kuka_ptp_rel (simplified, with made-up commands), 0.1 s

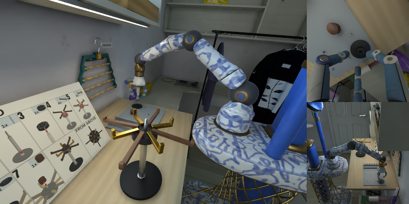R joints 21 50 10 71 -9 58 58, 620 -158 937, 2 -1 -100, 37 -93 1, 47, tips 0 -32 146, 27 16 146, -27 16 146. Torso joints 572. Base. Camera 278 676 1316, 24 -88 -41, -95 -30 9

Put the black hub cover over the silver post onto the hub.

PTP_REL {A1 -0.15, A2 1.23, A3 -0.29, A4 -0.78, A5 -0.14, A6 -0.25, A7 0.05}
GRIP(47.6)
